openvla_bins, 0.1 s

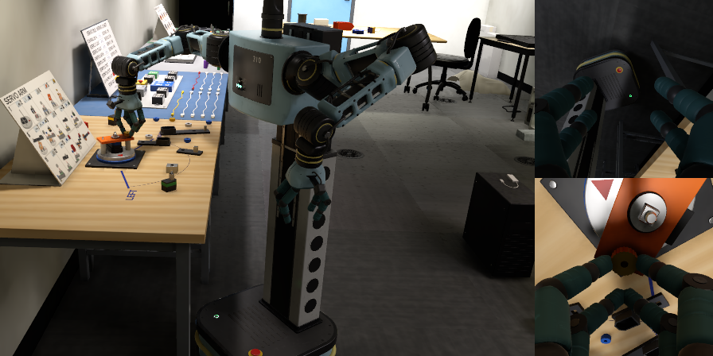R -470 -166 1896, -2 90 44, -86 -24 46, 17, tips 19 -16 130, 19 17 131, -19 5 130, -19 -5 130. L 75 78 1263, -11 85 52, -95 6 -29, 54, tips 19 35 131, 19 -35 131, -19 -35 131, -19 35 131. Base. Camera 674, 6 -93 -37

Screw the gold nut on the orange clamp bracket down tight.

129 128 127 128 134 130 5 128 128 128 128 128 128 128 128 128 128 128 128 128 128 128 128 128 128 124 128 128 128 128 128 128 128 128 128 128 128 128 128 128 128
